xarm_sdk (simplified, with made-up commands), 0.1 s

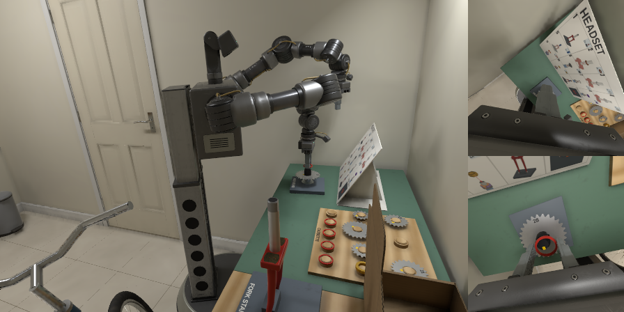R 451 24 887, 0 0 -100, -42 -91 1, 42. L 631 141 1124, 0 0 -100, 30 -95 0, 0. Base. Camera 78 -1183 1390, 2 94 -33, 100 -5 -8
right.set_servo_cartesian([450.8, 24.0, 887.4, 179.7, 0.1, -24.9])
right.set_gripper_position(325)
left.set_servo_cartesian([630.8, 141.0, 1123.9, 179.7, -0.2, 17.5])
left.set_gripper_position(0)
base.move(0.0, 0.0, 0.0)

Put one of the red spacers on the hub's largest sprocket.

right.set_servo_cartesian([450.2, 31.6, 881.2, 180.0, 0.1, -24.9])
right.set_gripper_position(241)
left.set_servo_cartesian([630.8, 139.8, 1123.9, 179.8, -0.2, 17.5])
